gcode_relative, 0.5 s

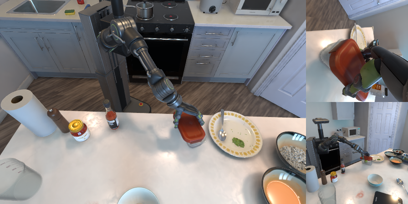R 644 -351 105, 33 -38 -86, 75 67 -1, 83, tips 16 -5 111, 25 107 106, 7 105 112, -11 104 109, -29 97 91. Camera 659 -740 688, -28 56 -78, 88 47 2

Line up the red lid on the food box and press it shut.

G91 G1 X15.3 Y13.1 Z-7.8 A1.9 B1.8 C4.7 S79.3
